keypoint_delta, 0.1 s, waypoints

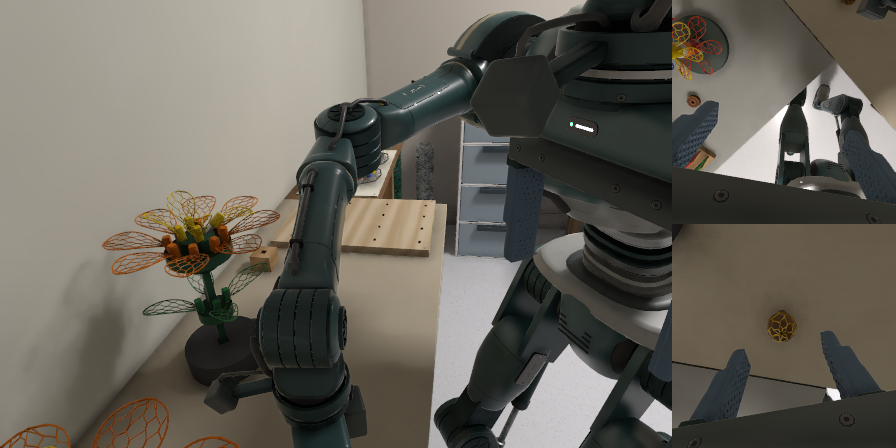R -48 443 273, 0 100 0, -18 0 98, 63. L 141 173 220, 0 100 0, -29 0 96, 110. Base. Camera 518, -4 46 89, 100 9 0

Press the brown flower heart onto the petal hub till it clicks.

R500505501497500498496501498 L499500500501500500503500501 B500500500
